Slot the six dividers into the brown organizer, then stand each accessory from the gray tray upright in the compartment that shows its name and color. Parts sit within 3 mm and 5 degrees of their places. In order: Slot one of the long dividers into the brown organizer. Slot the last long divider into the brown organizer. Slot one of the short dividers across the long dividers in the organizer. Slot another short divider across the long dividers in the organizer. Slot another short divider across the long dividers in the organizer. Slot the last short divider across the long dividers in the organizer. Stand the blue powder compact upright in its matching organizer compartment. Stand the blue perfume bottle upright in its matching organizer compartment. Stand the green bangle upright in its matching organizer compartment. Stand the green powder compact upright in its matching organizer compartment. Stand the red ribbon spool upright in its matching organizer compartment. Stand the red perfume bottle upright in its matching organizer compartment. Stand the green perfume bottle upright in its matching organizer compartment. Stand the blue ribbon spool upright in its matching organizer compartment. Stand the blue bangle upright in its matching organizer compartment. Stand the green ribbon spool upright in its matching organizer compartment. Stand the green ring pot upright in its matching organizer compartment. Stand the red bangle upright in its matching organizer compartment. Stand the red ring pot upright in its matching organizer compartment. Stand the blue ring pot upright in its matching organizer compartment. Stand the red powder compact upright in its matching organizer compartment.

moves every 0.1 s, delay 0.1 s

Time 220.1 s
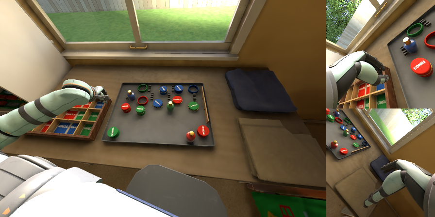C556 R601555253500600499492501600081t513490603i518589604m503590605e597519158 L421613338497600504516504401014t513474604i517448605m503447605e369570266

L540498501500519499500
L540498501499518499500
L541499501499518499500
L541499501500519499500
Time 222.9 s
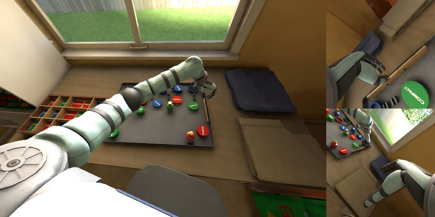C556 R601555253500600499492500600081t513490603i518589604m503590605e596519158 L548623344500600500400500505014t513474604i517448605m503447605e461585313

L498499500500500500500
hold
hold
hold
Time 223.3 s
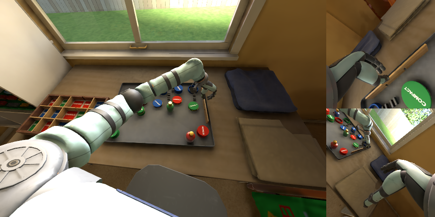C556 R601555253500600500492500600081t513490603i518589604m503590605e596519158 L548623344500600500400500505014t513474604i517448605m503447605e462585313

L499498499
hold
L498498499
hold
hold
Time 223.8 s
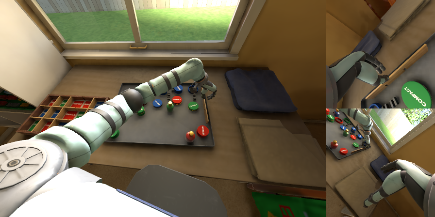C556 R601555253500600500492500600081t513490603i518589604m503590605e596519158 L548623344500600500400500505014t513474604i517448605m503447605e461585313

hold
L500505498
L501511496
L500514497
L499513499500501499500
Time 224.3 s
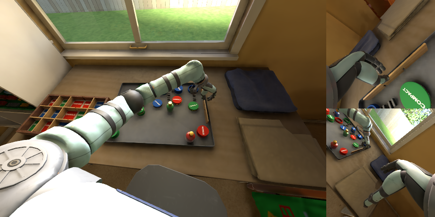C556 R601555253500600500492500600081t513490603i518589604m503590605e596519158 L548627343500600500400500505014t513474604i517448605m503447605e462587311

L499510500
L499507499500500500500
L499504499
L499501499
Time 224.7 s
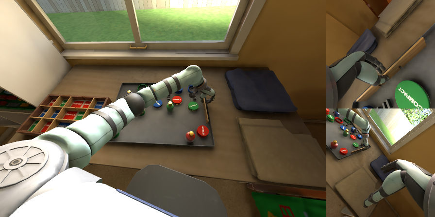C556 R601555253500600499492500600081t513490603i518589604m503590605e596519158 L549631343500600500400500506014t513474604i517448605m503447605e463589310

hold
Lt500498500i500503500m500503500
Lt500496500i500505500m500505500
Li500505500m500505500
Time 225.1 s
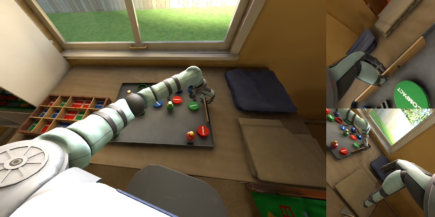C556 R601555253500600500492500600081t513490603i518589604m503590605e596519158 L549632343500600500400500505011t513473604i517449605m503449605e463589310

Lt499496500i500506500m500505500
Lt499496500i500506500m500505500
Li500506500m500505500
Lt500498499i500503499m500501499
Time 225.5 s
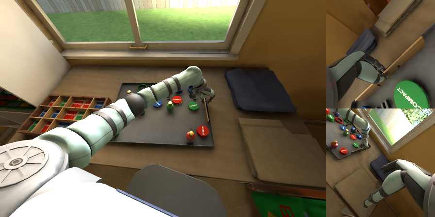C556 R601555253500600500492500600081t513490603i518589604m503590605e596519158 L549632344500600500400500505002t512470605i518455606m503455606e463589310

Lt501492497i500505497m500501498
Lt502486494i499506496m500502497
Lt502485494i499506496m500503498
Lt502485495i499508496m500505499
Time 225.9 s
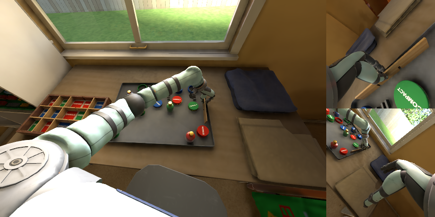C556 R601555253500600499492500600081t513490603i518589604m503590605e596519158 L549632344500600500400500505000t513468604i517455606m503455604e463589310

L499497499t502487496i500510496
L498493499m501506498
L498481499i499511496
L498469500
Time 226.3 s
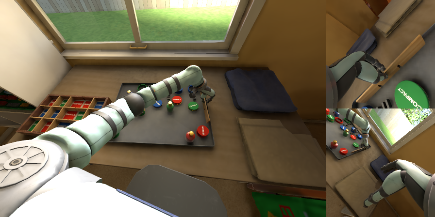C556 R601555253500600500492500600081t513490603i518589604m503590605e596519158 L548630343500600500400500505000t513468604i519456606m503455605e462589311

L495459502500498500500
L489455504500496500500
L474462509500491500500
L460474515499486500500
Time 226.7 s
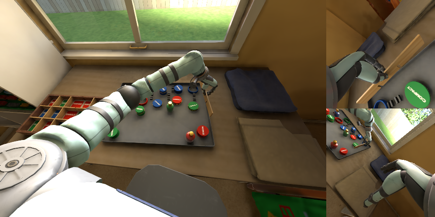C556 R601555253500600500492500600081t513490603i518589604m503590605e596519158 L545613345500600500400500501000t513468604i517456606m504456605e459583315

L455484517499483499500
L454490515499482500500
L456494513499482500500
L458496512499482500500
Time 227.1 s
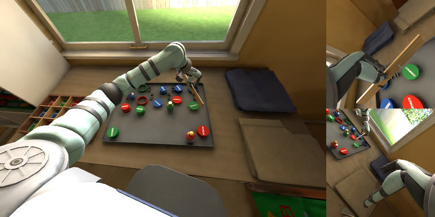C556 R601555253500600500492500600081t513490603i518589604m503590605e596519157 L526607352500600499403500475000t513468604i517456606m504456605e442582318

L459498510499482500500e467504494
L459499509500482500500
L460499508500482500500
L461499507499482500500
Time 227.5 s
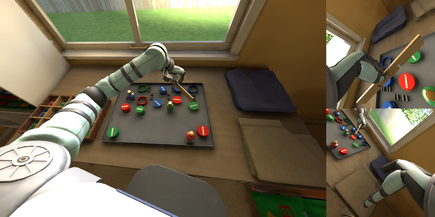C556 R601555253500600500492500600081t513490603i518589604m503590605e596519158 L506607357502600499416501446000t513468604i517456606m504456605e422583314

L461498506499482500500
L462498505500482500500
L463499504500482500500
L463499503499482500500
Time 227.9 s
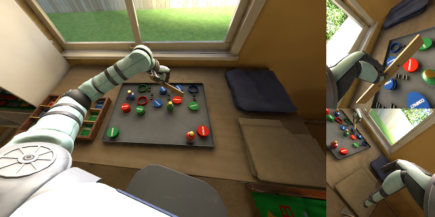C556 R601555253500600500492500600081t513490603i518589604m503590605e596519158 L490607359502600499434501425000t513468604i517456606m504456605e409581310

L463498502499482500500
L464499501500483500500
L465499501500483500500e480497488
L465498500500482500500
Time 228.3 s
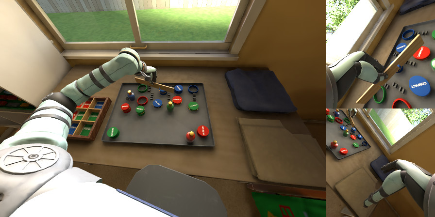C556 R601555253500600500492500600081t513490603i518589604m503590605e596519158 L476607360503600499453501412000t513468604i517456606m504456605e401579306

L464498500500482500500
L464499499499482500500
L465499498499482500500
L465498497500482500500
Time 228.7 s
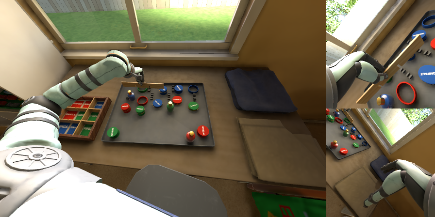C556 R601555253500600500492500600081t513490603i518589604m503590605e597519158 L460607360504600499479500402000t513468604i517456606m504456605e392576300

L466498497500482500500
L466499496500482500500
L465499495500482500500
L465498495500482500500
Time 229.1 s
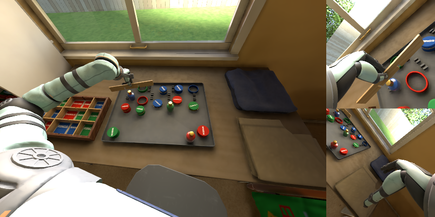C556 R601555253500600499492500600081t513490603i518589604m503590605e597519158 L445607359505600500507500400000t513468604i517456606m504456605e384571294

L466498494500482500500
L466498493500482500500
L465499492500481500500e490487487
L465499492500481500500
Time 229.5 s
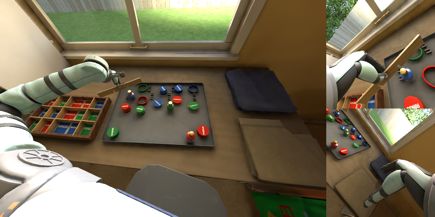C556 R601555253500600499492500600081t513490603i518589604m503590605e597519158 L428607356505600502538500407000t513468604i517456606m504456605e376562285

L465499491500482501500
L465498490500482501500
L464498489500482500500
L464498488500482500500
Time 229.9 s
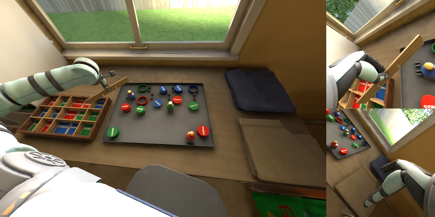C556 R601555253500600499492501600081t513490603i518589604m503590605e597519158 L415607353505600504559500419000t513468604i517456606m504456605e373555281

L463498487500482500500
L463499486500482500500e498472487
L464499485500482500500e495489484
L463499483500482500500
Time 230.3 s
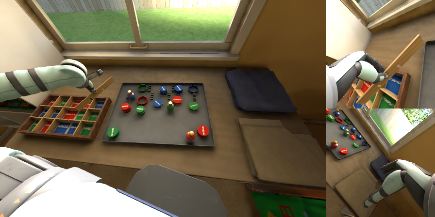C556 R601555253500600499492501600081t513490603i518589604m503590605e597519158 L397607347505600505581499441000t513468604i517456606m504456605e370542273

L460499481500482501500
L459500480500482501500
L460502479500481501500
L460504477500482501500
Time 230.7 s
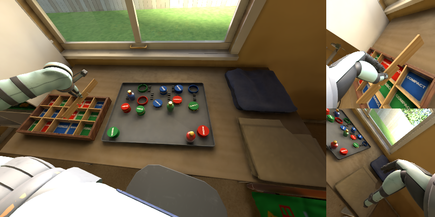C556 R601555253500600500492500600081t513490603i518589604m503590605e597519158 L379607339503600507594500465000t513468604i517456606m504456605e366549262

L460508476500483500500
L463512477500484500500
L472517482500489501500
L483518488500493501500
